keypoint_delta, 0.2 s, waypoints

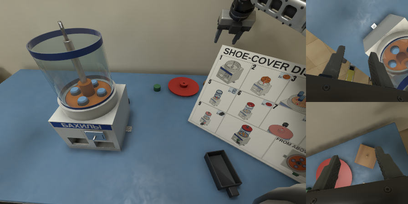R 306 227 612, 10 88 46, 98 0 -22, 62. L -372 125 292, 0 100 0, 89 0 45, 42. Base. Head -20 44. Camera 457, 0 70 72, 100 0 0

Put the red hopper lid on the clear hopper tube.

R499500500500500500500500500 L499500499 B492500526
